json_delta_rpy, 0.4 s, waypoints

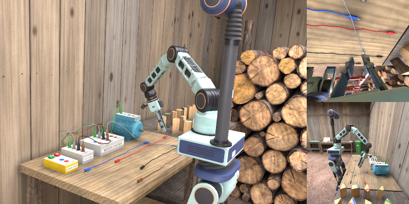R 433 -338 122, -40 -16 -90, 37 -93 0, 31. Base. Camera -438 1335 646, 49 -85 -19, -86 -51 6

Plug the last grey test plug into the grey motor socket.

{"arm": {"position": {"x": -40.9, "y": -43.1, "z": -28.0}, "rotation": {"roll": -6.0, "pitch": 15.0, "yaw": 6.1}}, "base": {"forward": 0.1, "left": 0.1, "turn_left": 0.0}}
